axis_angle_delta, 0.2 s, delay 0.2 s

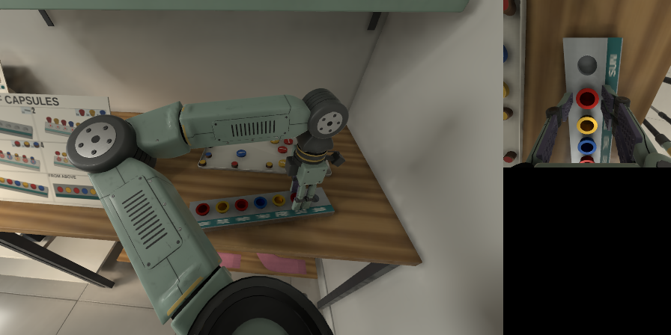R 550 -86 844, 0 0 -100, -97 -24 0, 47. Base. Head 6 45. Camera 237 9 1248, 71 8 -70, 11 -99 0

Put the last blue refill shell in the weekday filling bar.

position: 1.6 -0.4 2.6
